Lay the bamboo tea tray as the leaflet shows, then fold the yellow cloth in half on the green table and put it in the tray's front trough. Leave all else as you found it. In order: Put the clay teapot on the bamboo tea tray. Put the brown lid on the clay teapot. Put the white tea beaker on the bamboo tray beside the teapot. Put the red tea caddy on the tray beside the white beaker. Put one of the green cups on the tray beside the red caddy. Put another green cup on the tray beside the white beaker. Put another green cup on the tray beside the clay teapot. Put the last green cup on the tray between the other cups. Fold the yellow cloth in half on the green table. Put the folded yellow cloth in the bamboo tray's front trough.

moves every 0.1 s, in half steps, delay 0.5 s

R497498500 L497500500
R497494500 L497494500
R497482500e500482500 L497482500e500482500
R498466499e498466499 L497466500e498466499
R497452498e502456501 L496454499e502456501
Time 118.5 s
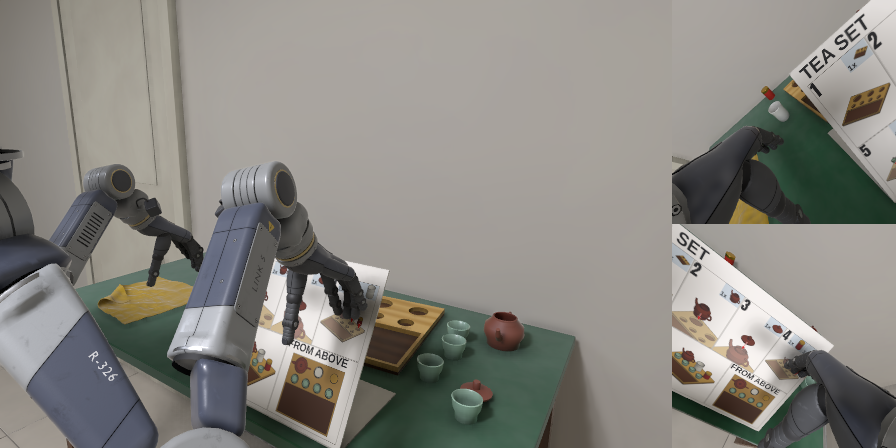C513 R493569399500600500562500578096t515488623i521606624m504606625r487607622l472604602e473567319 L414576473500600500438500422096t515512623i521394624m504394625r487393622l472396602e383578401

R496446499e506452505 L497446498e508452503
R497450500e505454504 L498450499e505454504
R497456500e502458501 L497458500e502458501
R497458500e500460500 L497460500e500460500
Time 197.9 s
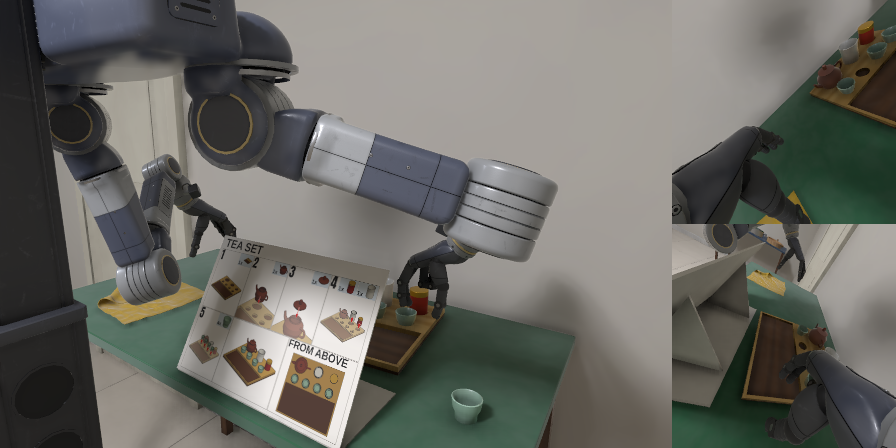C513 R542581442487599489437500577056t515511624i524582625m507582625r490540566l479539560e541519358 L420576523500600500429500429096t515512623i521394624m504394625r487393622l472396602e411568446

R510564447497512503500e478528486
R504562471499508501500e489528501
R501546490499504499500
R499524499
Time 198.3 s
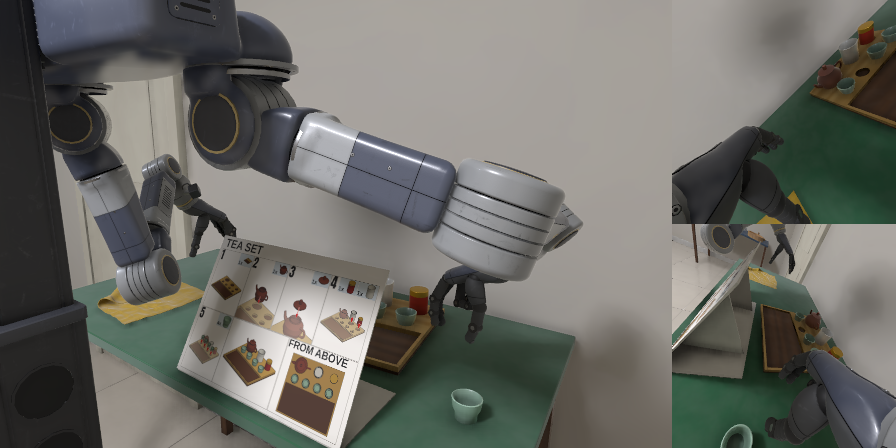C513 R551582420481598490449499586056t515511624i524582625m507582625r490540566l479539560e535518343 L420576523500600500429500429096t515512623i521394624m504394625r487393622l472396602e411568446

R497506500500500500500
hold
R497496500
hold
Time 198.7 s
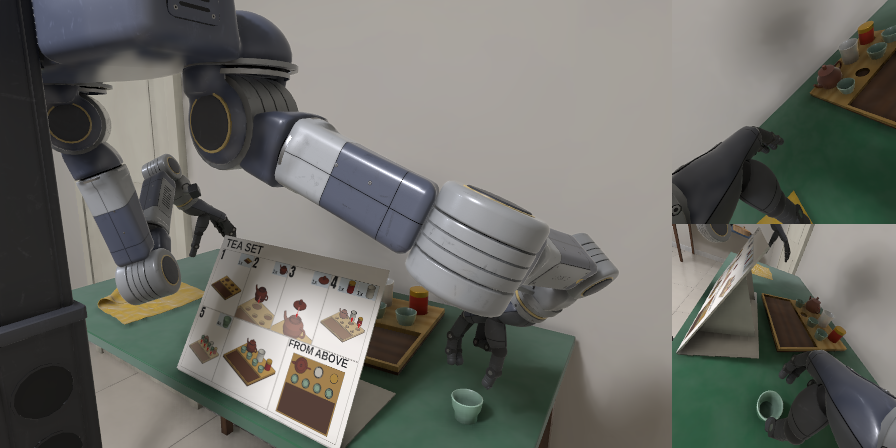C513 R555594407478597490457499590056t515511624i524582625m507582625r490540566l479539560e529523338 L420576523500600500429500429096t515512623i521394624m504394625r487393622l472396602e411568446

hold
R497498503
hold
hold
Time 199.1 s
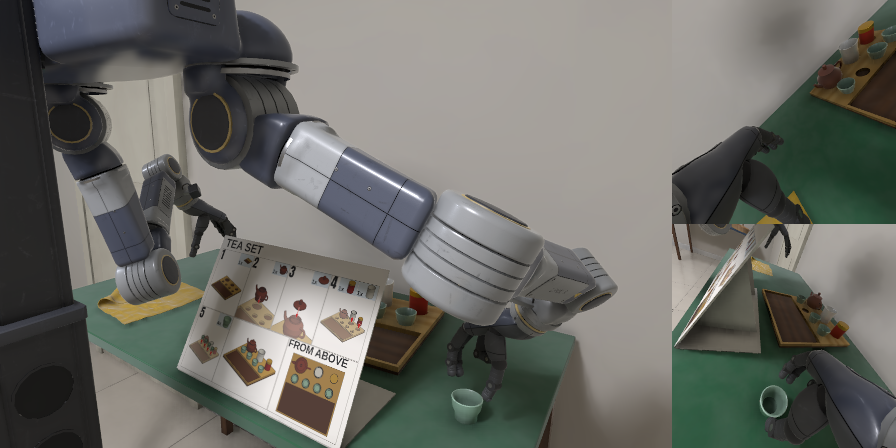C513 R555597407478597490457500590056t515511624i524582625m507582625r490540566l479539560e529525339 L420576523500600500429500429096t515512623i521394624m504394625r487393622l472396602e411568446

R497498500
hold
hold
R493518499
R489538498499502499500
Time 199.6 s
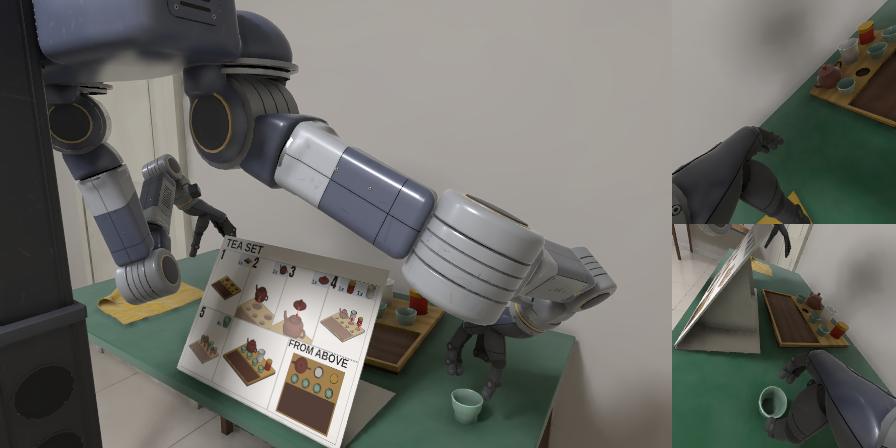C513 R555597407478597490457500590056t515511624i524582625m507582625r490540566l479539560e529525339 L420576523500600500429500429096t515512623i521394624m504394625r487393622l472396602e411568446

R491542498
R496534499
R497518500
hold
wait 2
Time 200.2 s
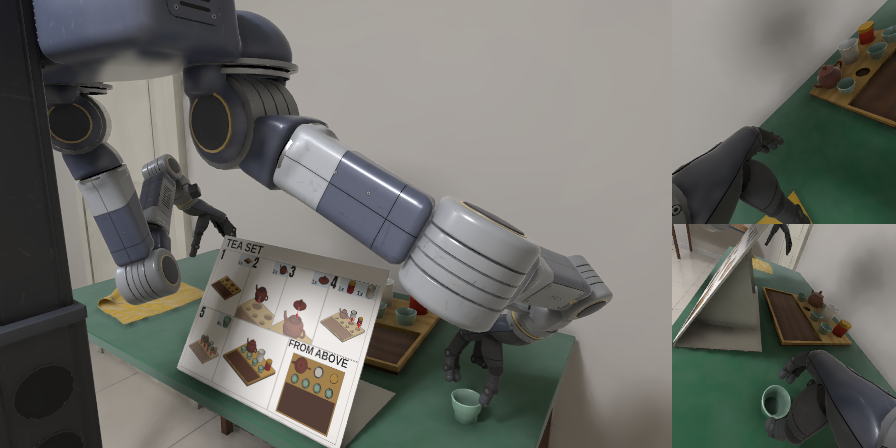C513 R554601407478597490458500591056t515511624i524582625m507582625r490540566l479539560e528527340 L420576523500600500429500429096t515512623i521394624m504394625r487393622l472396602e411568446

R499500499t500509500i500491500m500491500
Rt500512500i500488500m500488500
R497500500t500512500i500488500m500488500
R497500500t500501500i500499500m500499500
R497502500t500507499i499498500m499498499r500500499l500500499
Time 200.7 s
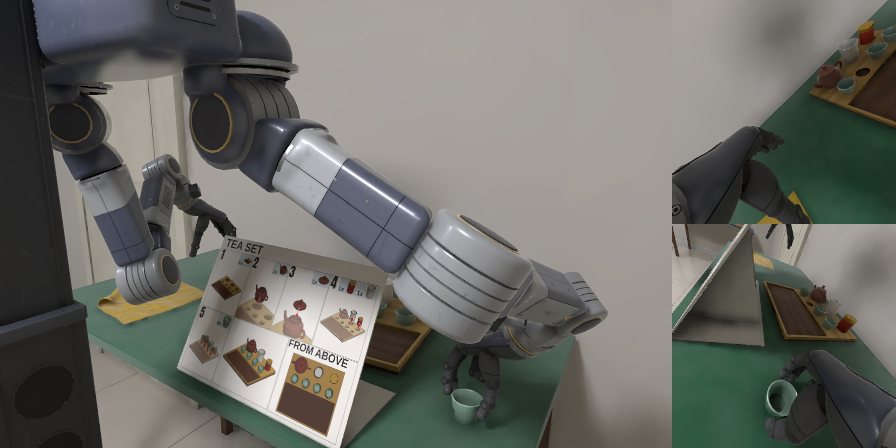C513 R553606407478597490458500591056t515511624i524582625m507582625r490540566l479539560e527529341 L420576523500600500429500429096t515512623i521394624m504394625r487393622l472396602e411568446

R497500500t501515497i499495499m499494498r500500497l501500498
R497482500t501521495i499491498m499490497l501500497e504488496
R497462500500502500500t501519496i499491498r500500497e504478487
R499440499500506500500t501520496i499488498m500488497r500500497l501500497e500470479
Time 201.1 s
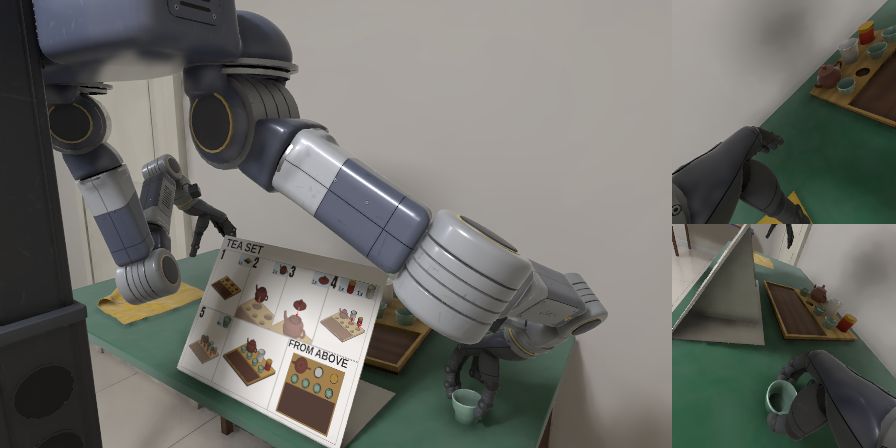C513 R553606407478597490458500591041t515517625i524573626m507573626r490540566l479539560e527530341 L420576523500600500429500429096t515512623i521394624m504394625r487393622l472396602e411568446

R496422504500508500500r500500497e500464476
R493414520500510500500r500500497l500500498e503462481
R489418542500512500500r500500497l500500498e510468495
R485442567500514500500e516482512
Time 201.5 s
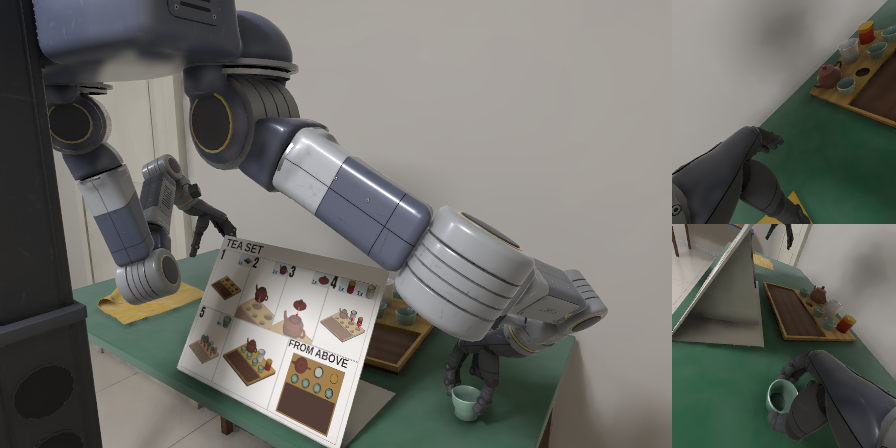C513 R553604407478597489458501591038t515520624i524573625m506574626r490540563l479539557e528529341 L420576523500600500429500429096t515512623i521394624m504394625r487393622l472396602e411568446

R477470587501514501500t502521495r500501498l500501498e524492527
R469490596501516501500e526498534
R465498595500516500500
R459500593501516499500r499501499l500501499
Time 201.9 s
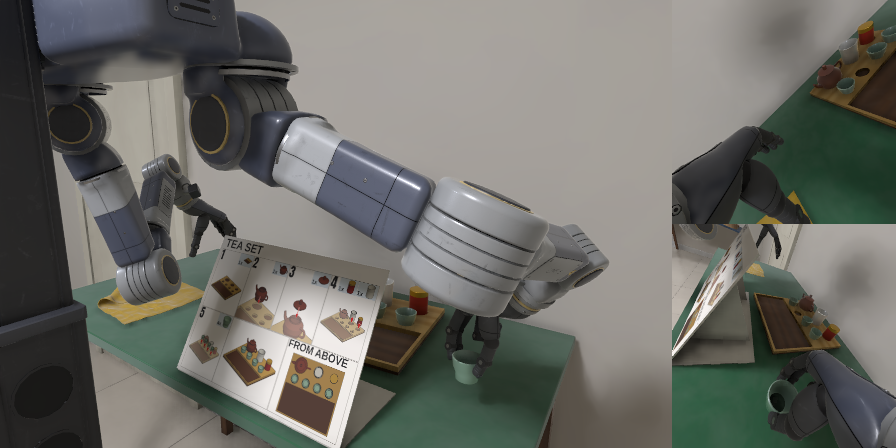C513 R553587410478597491465501593038t515519624i524572626m506573626r490540560l479539554e528521336 L420576523500600500429500429096t515512623i521394624m504394625r487393622l472396602e411568446

R455498591501518499500e523500543
R451498590501518499500e526494548
R451500587501518499500r500501499l500501499e527492554
R451500587500520500500e527490560
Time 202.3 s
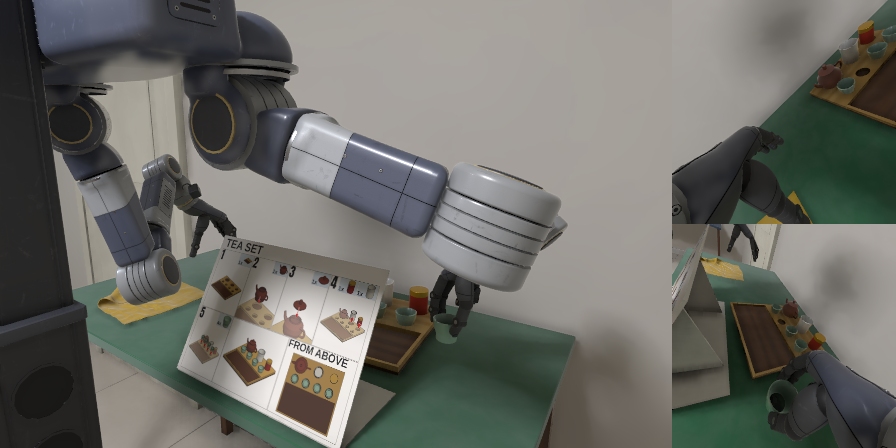C513 R548582430476597493475500597038t515519624i524572626m506573626r491541558l479540552e533518341 L420576523500600500429500429096t515512623i521394624m504394625r487393622l472396602e411568446

R449498589500520500500e527486568
R448498588501518499500e525484577
R448498588501518499500e521482581
R448498588503518500500e514486591
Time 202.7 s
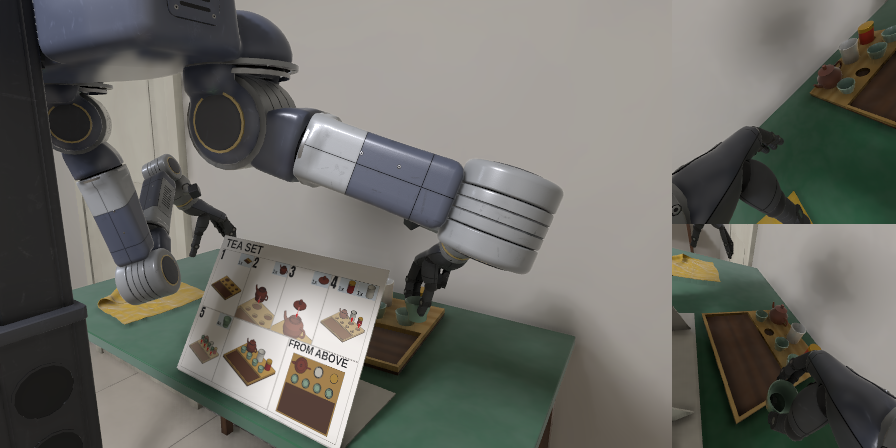C513 R538582450476597497488501599038t515519624i524572626m506573626r490541557l478541551e538518351 L420576523500600500429500429096t515512623i521394624m504394625r487393622l472396602e411568446

R448500588501518501500e507490593
R448500588500516500500
R449502586501516499500
R452518580501516499500
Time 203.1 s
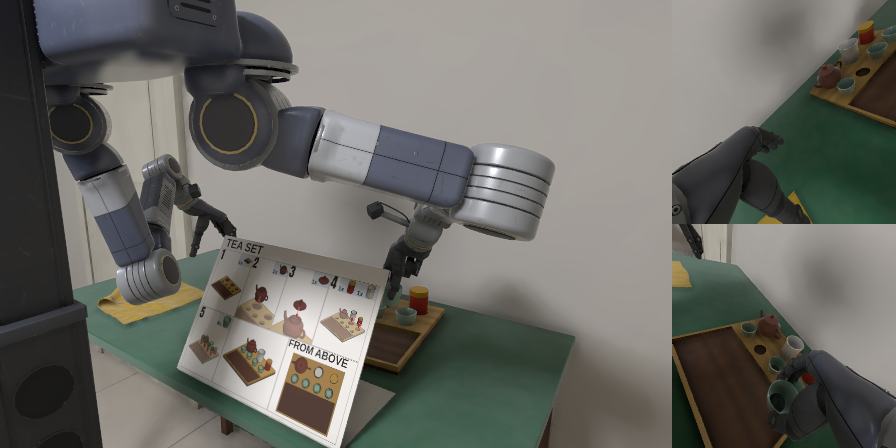C513 R527582470476597500502501600038t515519624i524572626m506573626r490542556l478542551e544515366 L420576523500600500429500429096t515512623i521394624m504394625r487393622l472396602e411568446

R457538572500514500500e473532583
R470558548500512500500e472542558
R483568525501510501500e475546531
R493558507501508501500e481536515
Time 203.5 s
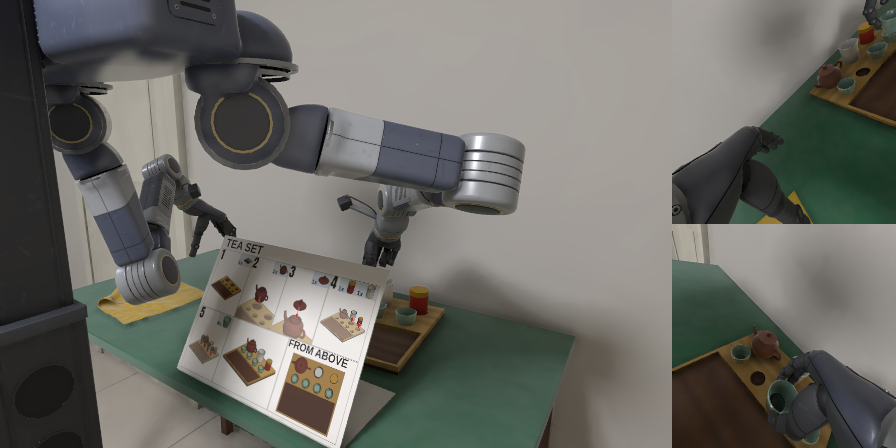C513 R516582490476597503514501599038t515519624i524572626m506573626r490542556l478542551e546513387 L420576523500600500429500429096t515512623i521394624m504394625r487393622l472396602e410568446

R499538499501504499500
R500518497
hold
hold
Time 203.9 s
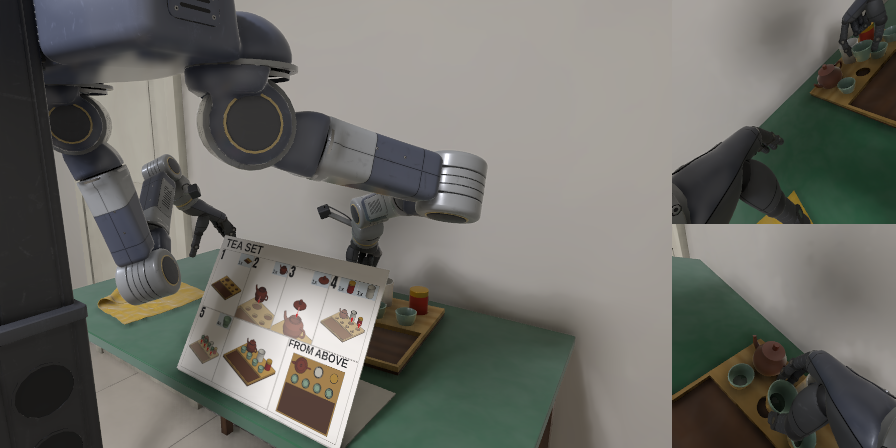C513 R508592504477597505524501597038t515519624i524572626m506573626r490542556l478542551e541519404 L420576523500600500429500429096t515512623i521394624m504394625r487393622l472396602e411568446

hold
hold
hold
R500498497
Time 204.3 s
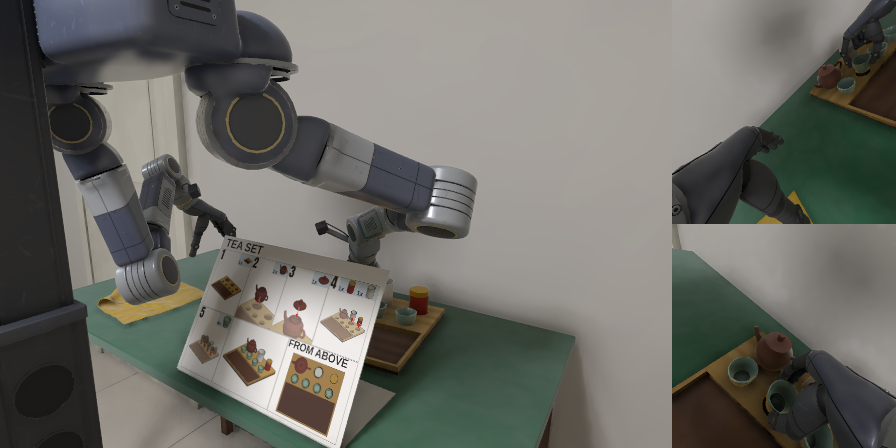C513 R507600505477597506526500597038t515519624i524572626m506573626r490542556l478542551e538525406 L420576523500600500429500429096t515512623i521394624m504394625r487393622l472396602e410568446

hold
R498500496
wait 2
R496502502
R493506502
R494510500
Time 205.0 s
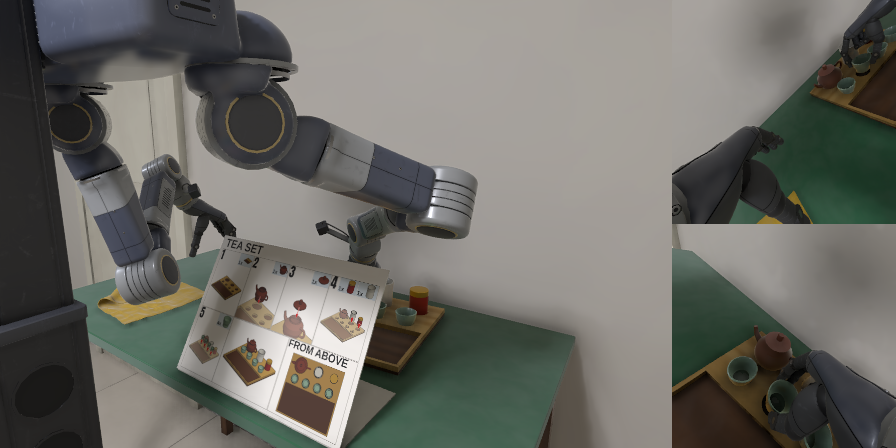C513 R508600505477597506526500597038t515519624i524572626m506573626r490542556l478542551e538525406 L420576523500600500429500429096t515512623i521394624m504394625r487393622l472396602e410568446

R499512499
R499512499
R499510499
R499508499
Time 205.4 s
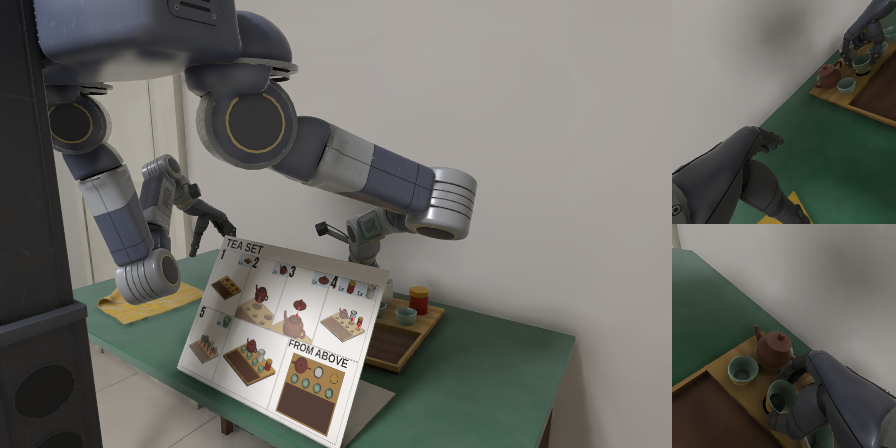C513 R507600505477597506526500597038t515519624i524572626m506573626r490542556l478542551e538526406 L420576523500600500429500429096t515512623i521394624m504394625r487393622l472396602e410568446

R499506499
hold
hold
hold
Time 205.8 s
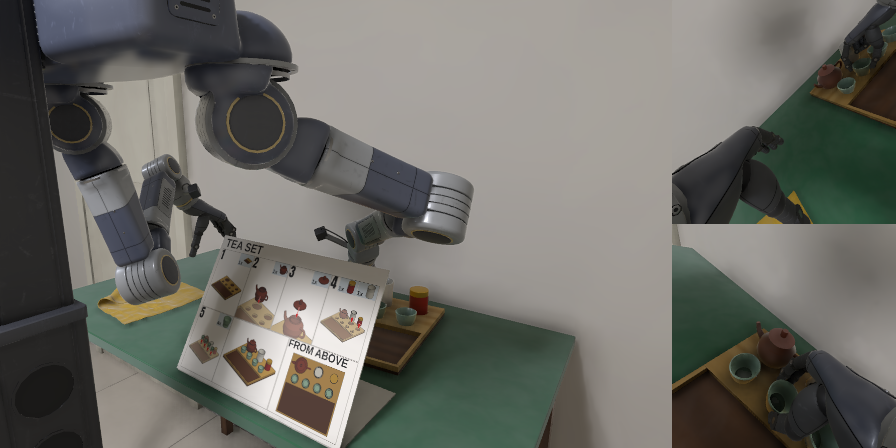C513 R507603505477597506526500597038t515519624i524572626m506573626r490542556l478542551e537527406 L420576523500600500429500429096t515512623i521394624m504394625r487393622l472396602e410568446

Rt501511499i499494499m500495499
R499496499t500501500i500499500m500499500
Rt500499500i500502500m500501500
Rt500498500i500503500m500503500
Rt500497500i500504500m500504500
Rt500494500i500507500m500507500r500499502l500499501
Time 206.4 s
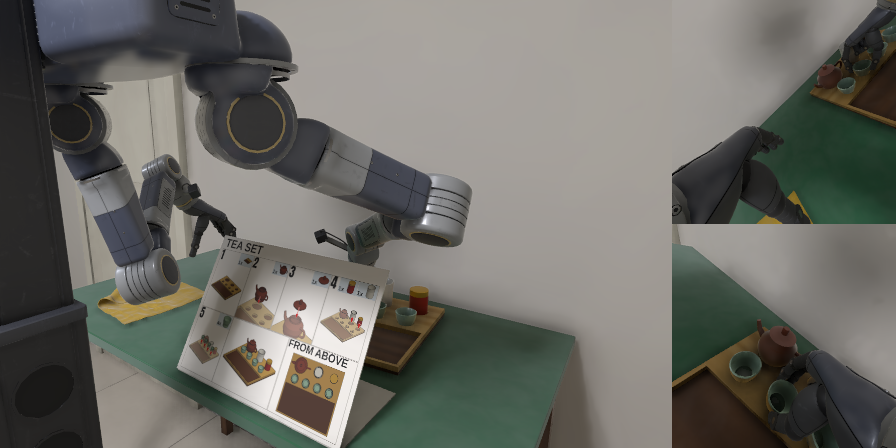C513 R507605505477597506526500597038t515519624i524572626m506573626r490542556l478542551e537528406 L420576523500600500429500429096t515512623i521394624m504394625r487393622l472396602e410568446

Rt500496500m500505500r500497503l501498505
R500496497t500499499m500503499r500499506l500499504
R500482497m500500499r500500504l501498504
R499466499t500501500i499500500r500500503l501499504e510478501
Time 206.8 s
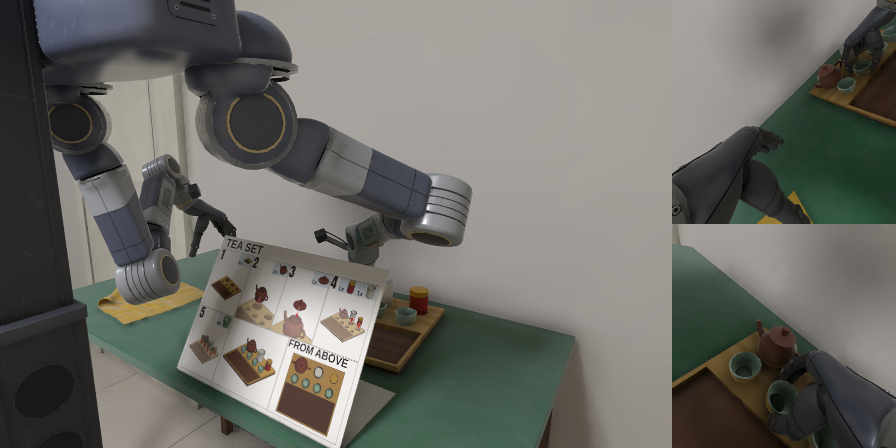C513 R507604505477597506526500597043t515517625i524574626m506575626r490542556l478542551e537528406 L420576523500600500429500429096t515512623i521394624m504394625r487393622l472396602e410568446

R499444499r500500502l501499504e516466501
R499428499r500500502e517462496
R499422499r500500502e515460498
R499428499r500500502e514460496
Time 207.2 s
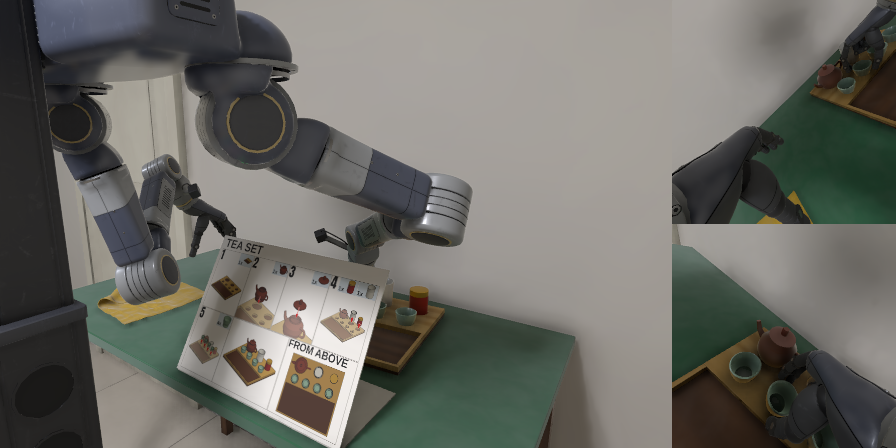C513 R507604505477597506526500597053t515512625i524581626m506581626r490540560l478540554e537528406 L420576523500600500429500429096t515512623i521394624m504394625r487393622l472396602e410568446

R499444499r500500502e508470500
R499462499e504480501
R499480499
hold
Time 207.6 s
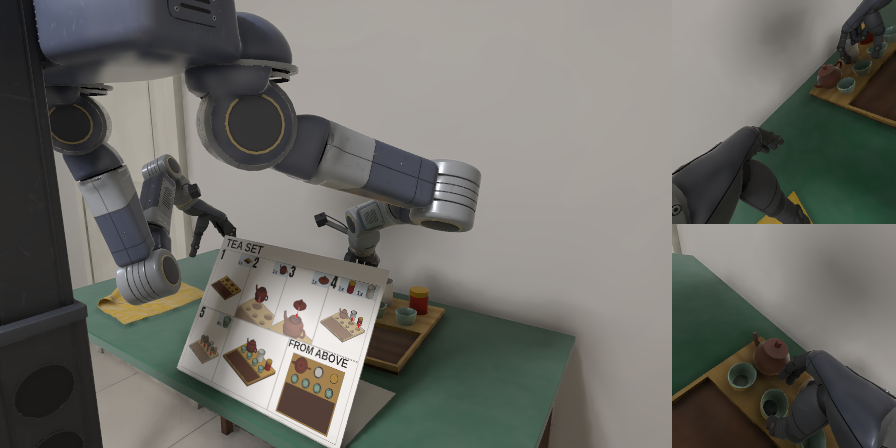C513 R507593505477597506526500596052t515513624i523581626m506580625r490540563l479539559e540522405 L420576523500600500429500429096t515512623i521394624m504394625r487393622l472396602e411568446

hold
hold
hold
hold
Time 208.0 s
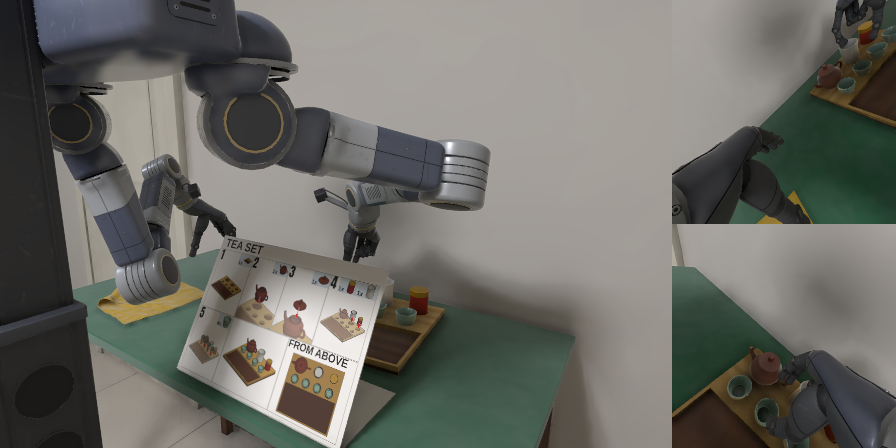C513 R507580505477597506526500597052t515513624i523581626m506580625r490540566l479539559e542515405 L420576523500600500429500429096t515512623i521394624m504394625r487393622l472396602e410568446

R496500499
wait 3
R499494499 L499494499
R499482499e500482503 L499482499e503484503
R499466499e500466503 L499468499e500466500
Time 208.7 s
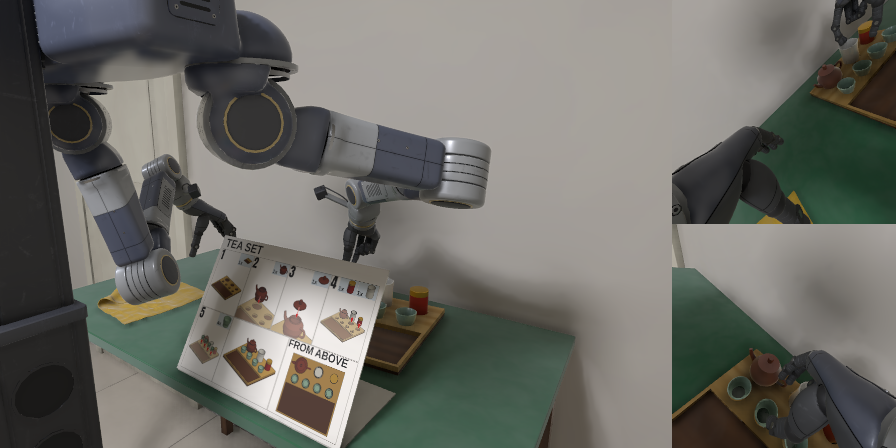C513 R507580505477597506526500597052t515513624i523581626m506580625r490540566l479539559e542515405 L420576523500600500429500429096t515512623i521394624m504394625r487393622l472396602e410568446

R499452499e499456501 L499454499e503456503
R499446499e501454501 L497448497e509454508
R500452497e500456500 L499452499e507456507
R500456497e500460500 L499456499e504458504
R499460499e499462501 L500460497e501460501
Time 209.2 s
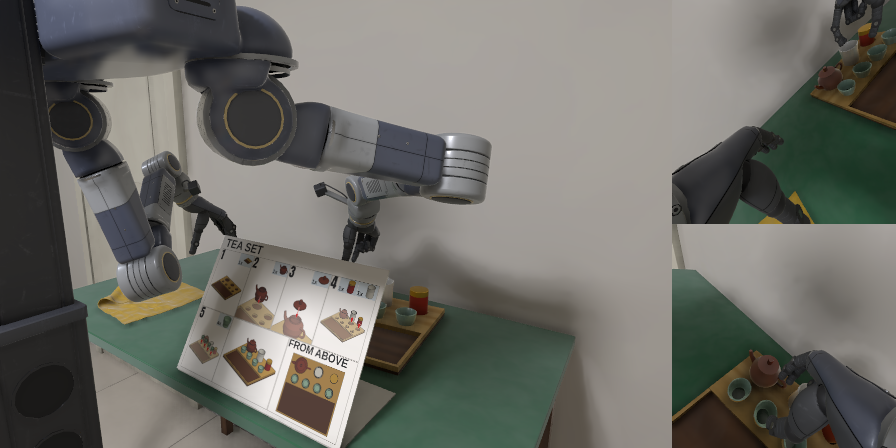C513 R507577505477597506526500597052t515513624i523581626m506580625r490540566l479539559e542513405 L420573523500600500429500429096t515512623i521394624m504394625r487393622l472396602e411567446

R499468499e497464503 L500468497e496462496
R499482499e497474503 L499482499e491472492
hold
hold
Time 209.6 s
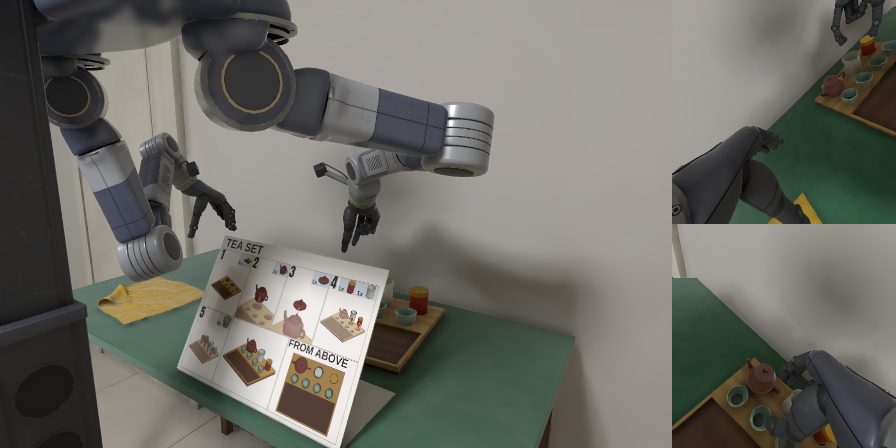C513 R507566505477597506526500597052t515513624i523581626m506580625r490540566l479539559e542503405 L420563523500600500429500429096t515512623i521394624m504394625r487393622l472396602e412557447

hold
hold
hold
B498503502
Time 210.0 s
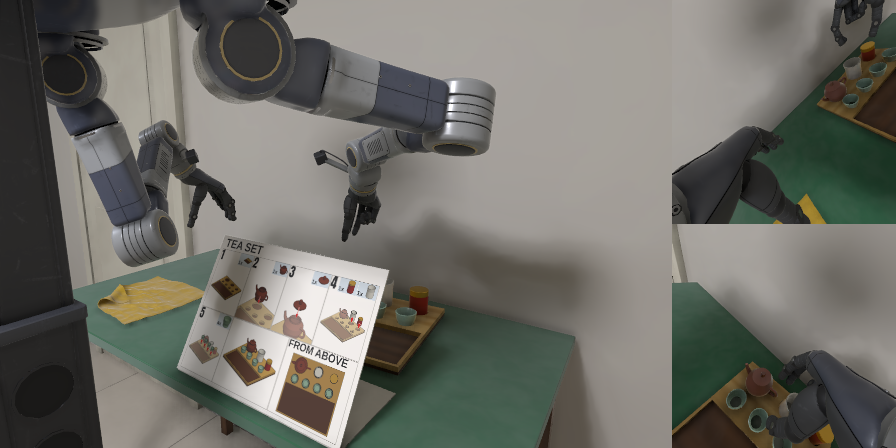C513 R507561505477597506526500597052t515513624i523581626m506580625r490540566l479539559e542495405 L420557523500600500429500429096t515512623i521394624m504394625r487393622l472396602e411549446

B493510505
B485520510
B478529515
B471537520
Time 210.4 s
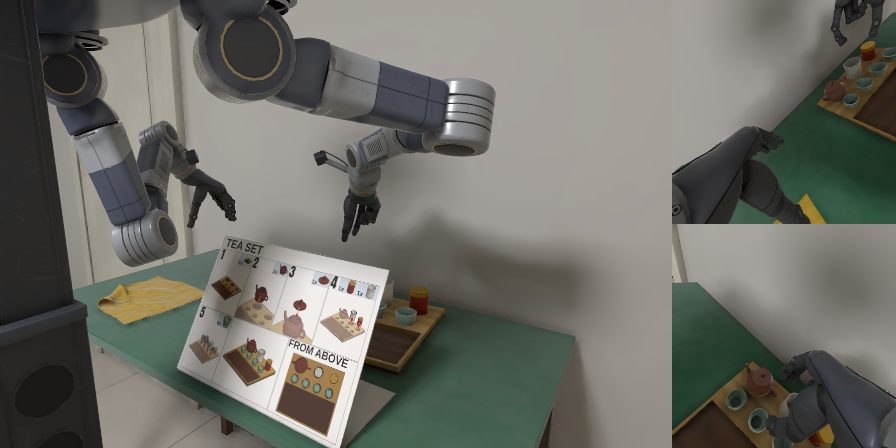C513 R507561505477597506526500597052t515513624i523581626m506580625r490540566l479539559e542495405 L420557523500600500429500429096t515512623i521394624m504394625r487393622l472396602e411549446

B466543523
B463547525
B462549526
B462549526
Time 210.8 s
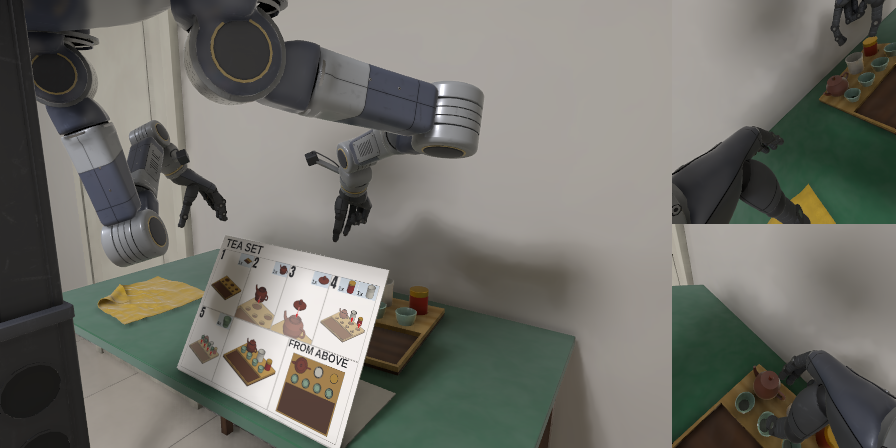C513 R499561507476597506524500597052t515513624i523581626m506580625r490540566l479539559e537495407 L411557523499600500431500428096t515512623i521394624m504394625r487393622l472396602e404549445

B464547525
B467543523
B471537520
B476530517
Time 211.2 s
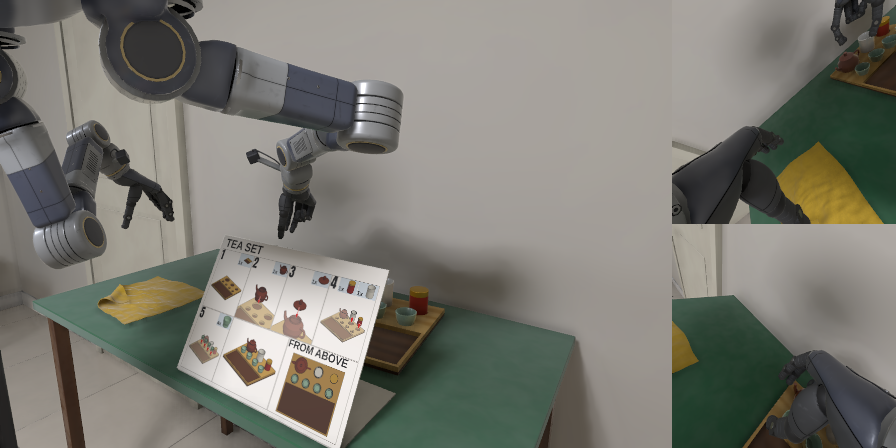C513 R463561511477597504517500599052t515513624i523581626m506580625r490540566l479539559e512495413 L375557520500600500436500423096t515512623i521394624m504394625r487393622l472396602e377549443

B483522512
B490513507
hold
hold
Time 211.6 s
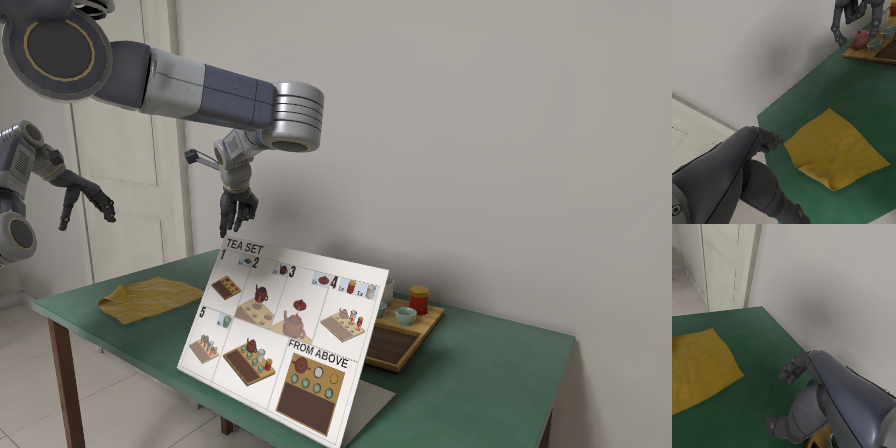C513 R429561512477597502509500600052t515513624i523581626m506580625r490540566l479539559e484495419 L340557515501600500442500418096t515512623i521394624m504394625r487393622l472396602e348549438

hold
hold
hold
hold
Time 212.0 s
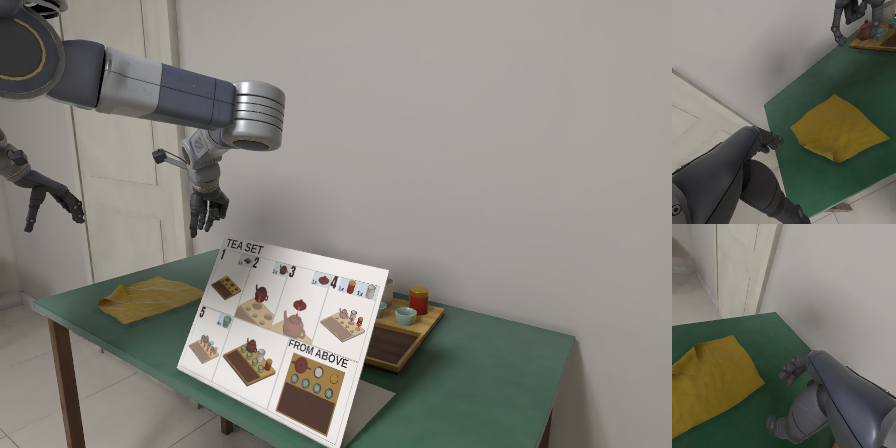C513 R414561512477597501506500600052t515513624i523581626m506580625r490540566l479539559e470495421 L325557512501600500445500416096t515512623i521394624m504394625r487393622l472396602e333549434

hold
hold
hold
hold
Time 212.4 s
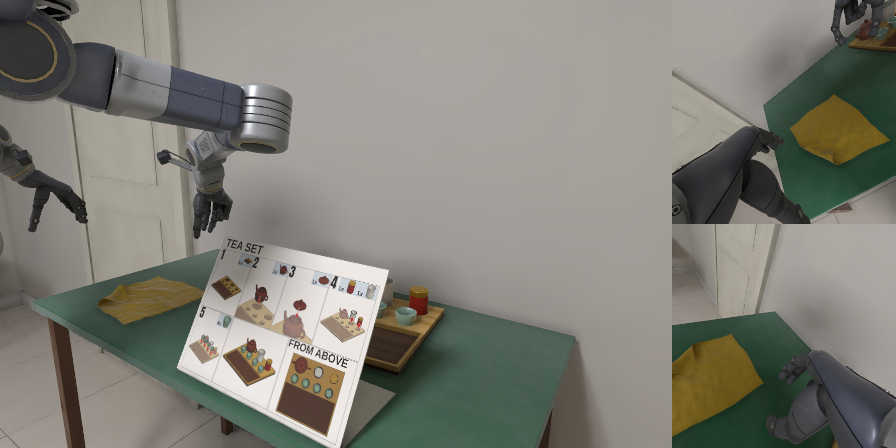C513 R416561512476597501506500600052t515513624i523581626m506580625r490540566l479539559e470495421 L327557512500600500445500417096t515512623i521394624m504394625r487393622l472396602e333549435

Li501500500r500505501
Lm501500500r500528499l501515506
Li502500500m502500500r501560477l505546502
Lr502558452l507563477
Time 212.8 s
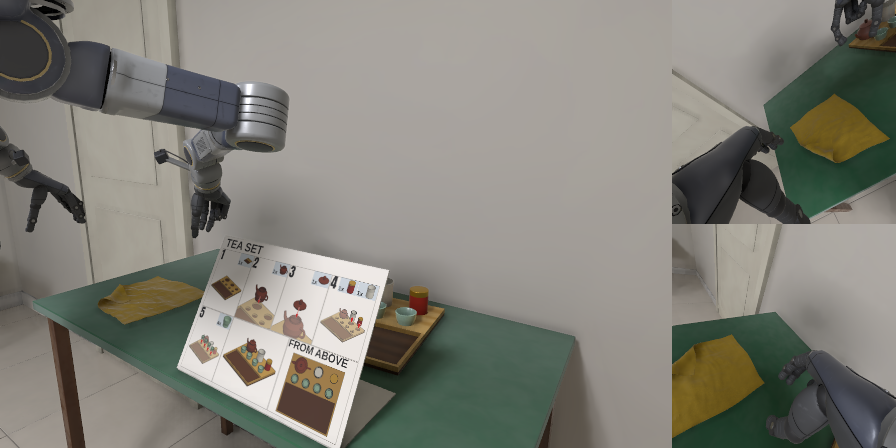C513 R415561512476597501506500600052t515513624i523581626m506580625r490540566l479539559e470495421 L326557512500600500445500417096t515512623i521394624m504394625r487393622l472396602e333549434

Lr505532448l506546454
Lr503507469l504516460
Lr500500493l501501482
Lr500500498l500498495
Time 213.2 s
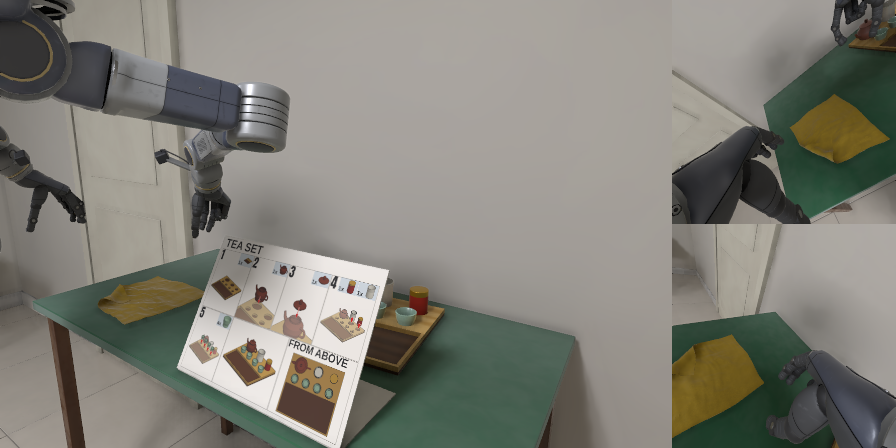C513 R415561512476597501506500600052t515513624i523581626m506580625r490540566l479539559e470495421 L326557512500600500445500417096t515512623i522394624m505394625r487413622l473406607e333549434

R493504498 L504504499500502500500t500494501i500510501m500507500r499500498l500500496
R483520497499504496500 L520518503502510499500t500488501i500515501m500512500
R470538497498508491500 L535534507503518498500t500487501i501513500m500512500
R459556498499512486500 L544544510505526496500t500487500i501511500m500512500
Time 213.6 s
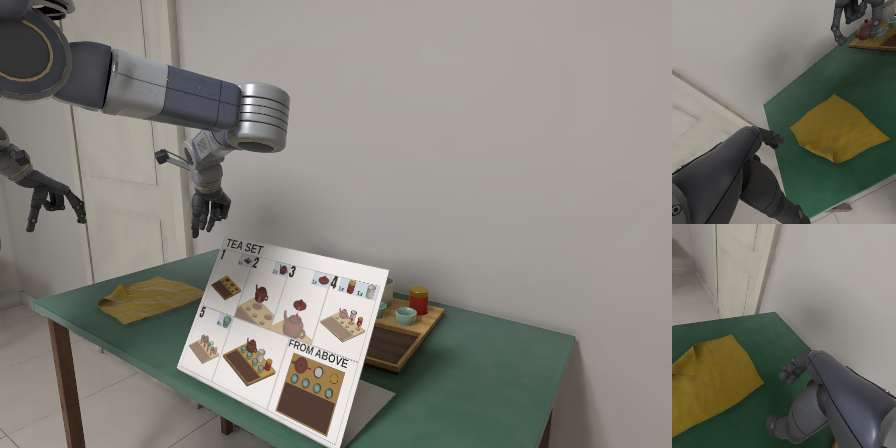C513 R415561512476597501506500600052t515513624i523581626m506580625r490540566l479539559e470495421 L327557512500600500445500417096t515512623i523394624m506394625r491460568l478461564e333549434

R452566498500516483500 L548546512505532496500t500488500i500511500m500512500
R448572496496518481500e441544548 L547546513505532496500t500489500i500506500m500512500
R448572496496518481500e433538551 L545544511504532495500t500495500i500505500m500505500
R456568498497516482500e434536541 L544540510504534495500t500499500i500501500
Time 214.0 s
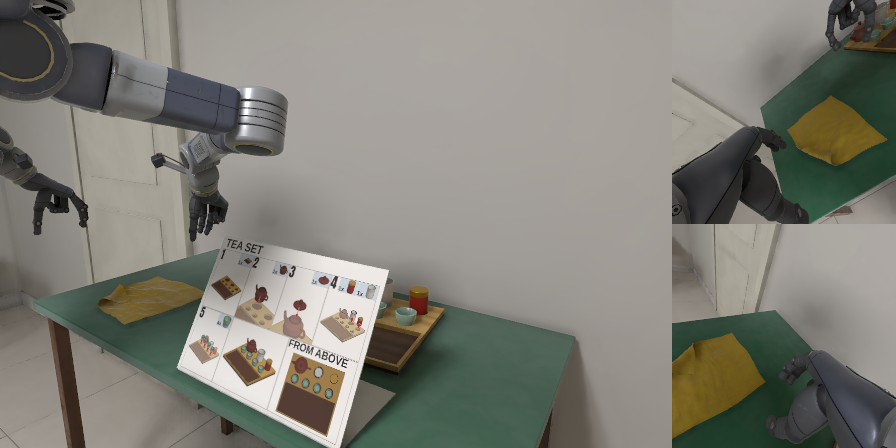C513 R413564512478598501508500600052t515513624i523581626m506580625r490540566l479539559e469497422 L330560513501600501441501420084t515503624i523407625m506403625r490460567l478461560e332550433

R468558496498512487500e444532529 L543538511504534495500t500490499i499507499m500504499r500499498l501500498
R482544496500508493500e463524514 L543538511504534495500t500499500i500501500m500501500r500499500l501500500
R495530496e480514507 L542538509504534495500t500490499i500505500m500506499r500500498l500500499
Re492504503 L543538508504534495500t500503500i500497500m501500500r500500501l500500501
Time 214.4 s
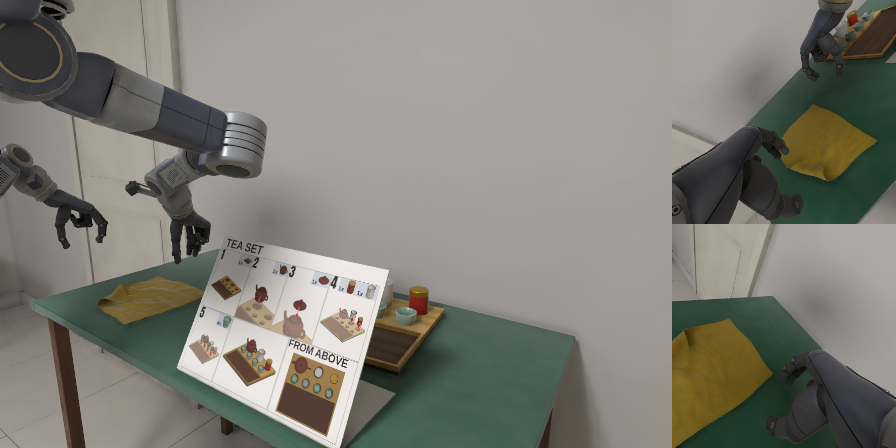C513 R403579511491600501520501598052t515513624i523581626m506580625r490540566l479539559e459506430 L340571516504600503424505436057t515489624i524418625m506418625r490460566l478461560e330551431

R499502498500500500500 L545540511502534493500
L547542513502532493500i500497500
L545544511502532493500
L545550511501532494500
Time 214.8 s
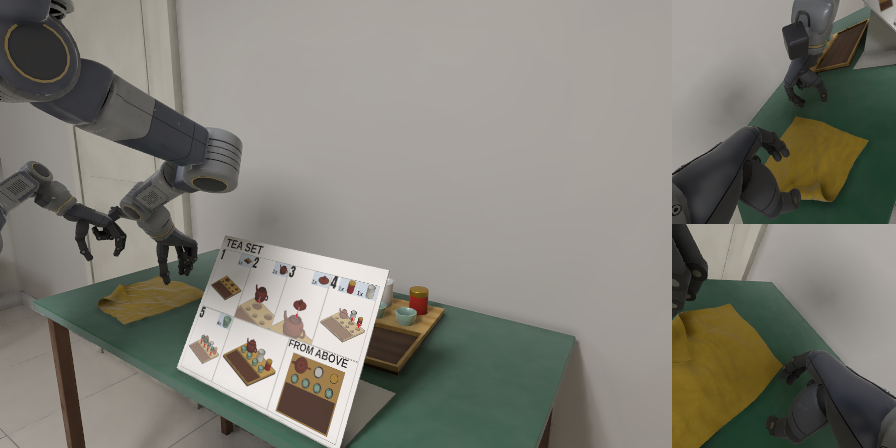C513 R398591511500600500528500596052t515513624i523581626m506580625r490540566l479539559e447513437 L350580519508600503410509458049t515484624i523422625m506420625r490460566l479461559e333549435

L537550510502526496500
L522542503500516497500
L509532498502508499500
L502514499
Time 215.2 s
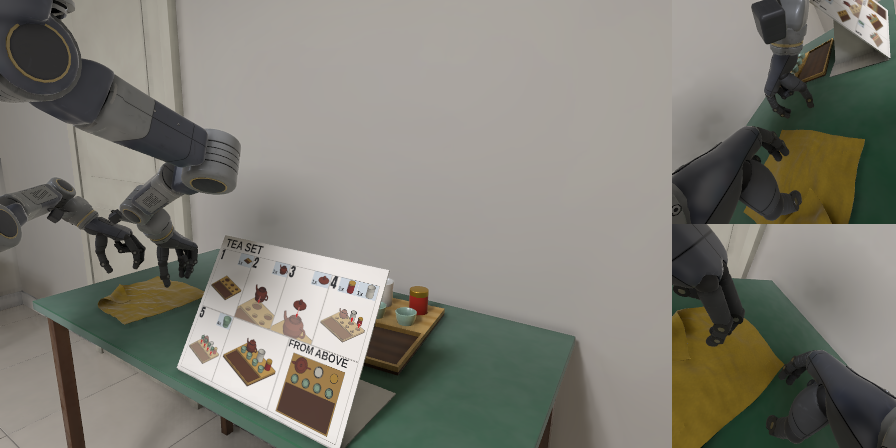C513 R398592511500600500529500596052t515513624i523581626m506580625r490540566l479539559e446513437 L361589521514599502402514483051t515486624i523420625m507420625r490460566l479461560e336546443

hold
hold
hold
L495514496
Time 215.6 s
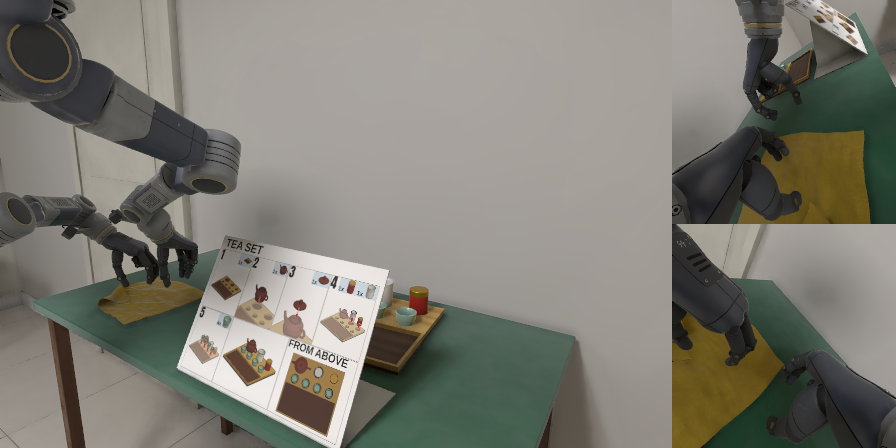C513 R398592511500600500529500596052t515513624i523581626m506580625r490540566l479539559e446513437 L368600523517599500401517500052t515486624i523420625m507420625r490460566l479461560e338543452

L489528495497498500500
L490532497
L496530498
L498524497
L499516498
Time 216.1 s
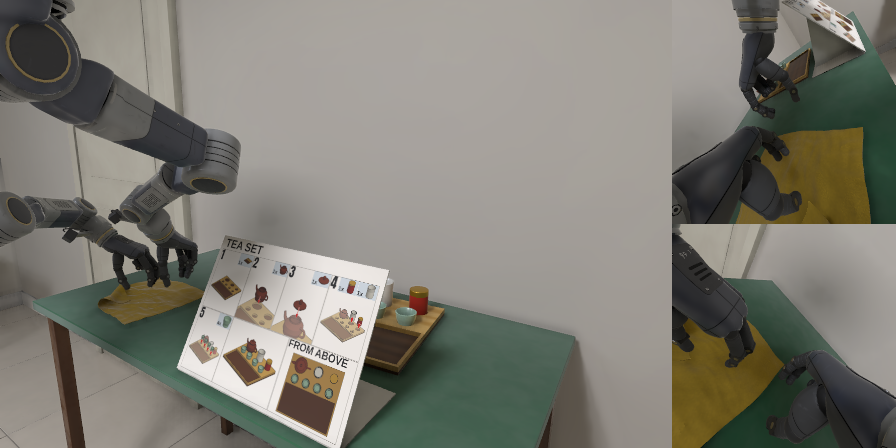C513 R398592511500600500529500596052t515513624i523581626m506580625r490540566l479539559e446513437 L368601524517599500401517500052t515486624i523420625m507420625r490460566l479461560e337543452

R500498497 L500506497
hold
hold
L499500498
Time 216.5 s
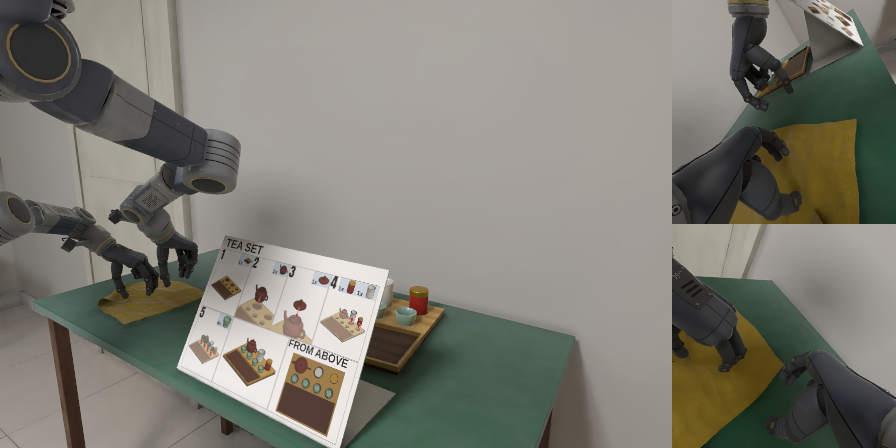C513 R398592511500600500529500596052t515513624i523581626m506580625r490540566l479539559e446513437 L366608523517599499401517499052t515486624i523420625m507420625r490460566l479461560e336543454

hold
L496502498
L492502499t500501501
L473502497
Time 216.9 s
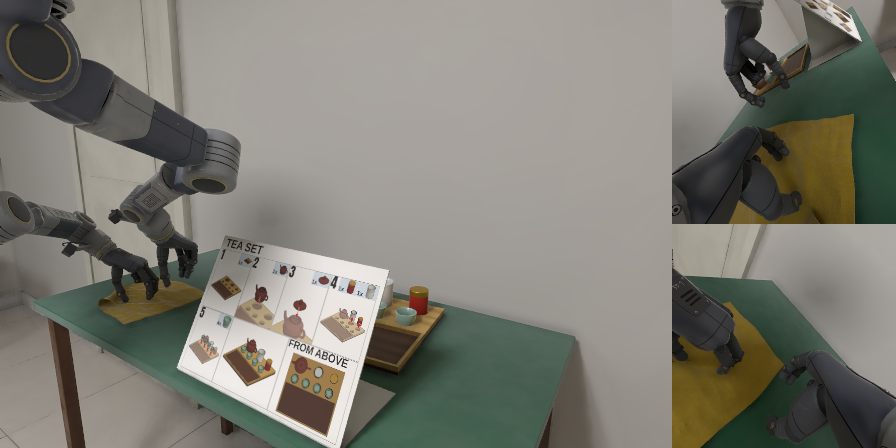C513 R398592511500600500529500596052t515513624i523581626m506580625r490540566l479539559e446513437 L366610523517599499401517499051t515486624i523420625m507420625r490460566l479461560e336543454

L455502496e494502505
L445502496t499505500e490502507
L443502497t499506500e484500509
L443502497t499507500
L444502499t500507500
L444502499t500507500
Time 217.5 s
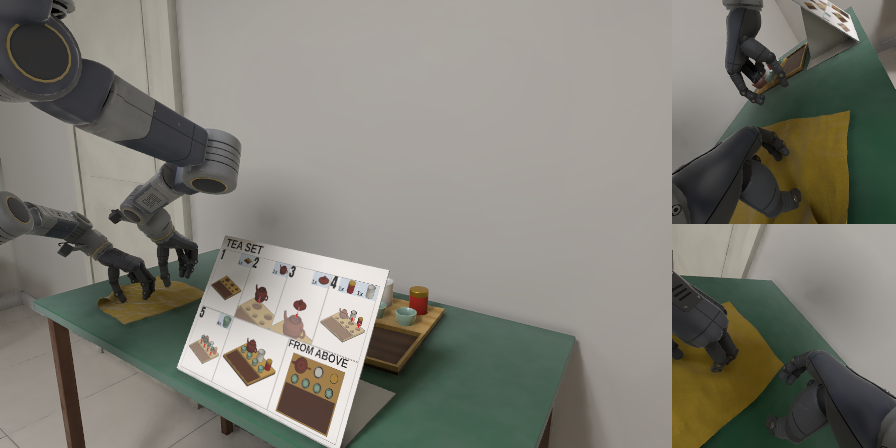C513 R398592511500600500529500596052t515513624i523581626m506580625r490540566l479539559e446513437 L363610523517599500401517499048t515483624i523420625m507420625r490460566l479461560e335543455

L448502496500500503500
L465502496501500514500t500507500
L485500496500500527500t501507501
L495500496500500534500
